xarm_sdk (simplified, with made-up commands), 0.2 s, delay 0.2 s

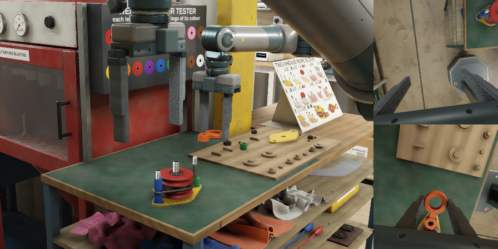R 592 -80 133, 0 -1 -100, -100 -2 0, 57. L 409 419 282, 0 0 -100, 0 -100 0, 128. Base. Camera -68 985 474, 56 -79 -25, -81 -58 2
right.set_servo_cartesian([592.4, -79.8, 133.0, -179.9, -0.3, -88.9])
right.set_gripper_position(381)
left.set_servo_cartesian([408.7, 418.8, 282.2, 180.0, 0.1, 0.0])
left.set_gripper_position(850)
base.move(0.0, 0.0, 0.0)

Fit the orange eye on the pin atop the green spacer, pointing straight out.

right.set_servo_cartesian([583.0, -29.0, 123.7, -179.8, 0.1, -88.9])
right.set_gripper_position(321)
left.set_servo_cartesian([408.5, 418.6, 282.1, 180.0, 0.0, 0.0])
base.move(0.0, -0.2, 0.0)
